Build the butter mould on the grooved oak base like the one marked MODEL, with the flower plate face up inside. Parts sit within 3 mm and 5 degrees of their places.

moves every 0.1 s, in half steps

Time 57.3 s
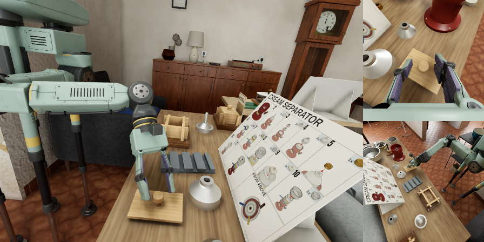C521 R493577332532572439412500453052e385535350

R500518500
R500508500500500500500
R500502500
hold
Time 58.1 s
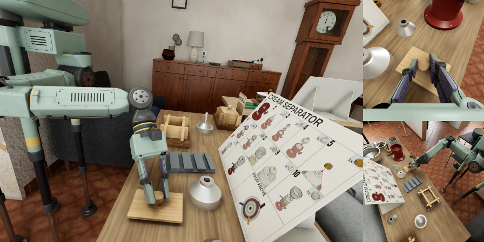C521 R493580332532572439412500453027e385536350

R500482500
R500460500
R500432502
R500414506
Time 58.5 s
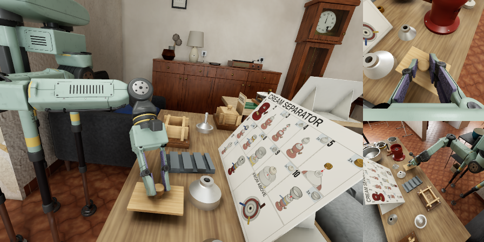C521 R493571332532572439412500453026e385532350

R501416522500494500500
R503430538500488500500
R505450550500478500500
R504470558500468500500
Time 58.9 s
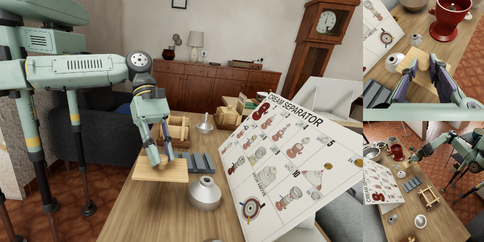C521 R493556340538572442416500445026e384525351

R505484567500462500500
R507494575500462500500
R507498579500464500500
R506498583500462500500
